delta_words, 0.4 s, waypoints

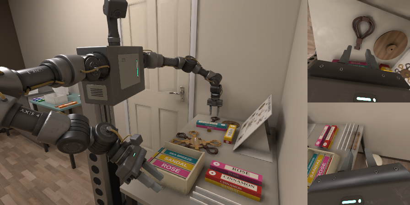R -1 373 406, 76 64 -15, -19 0 -98, 36. L 471 511 1273, 0 100 0, 86 0 -51, 42. Base. Camera 1423, -1 30 95, 100 4 0

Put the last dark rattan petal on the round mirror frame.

R down 1 near 1 L right 5 down 52 away 8 cw 3
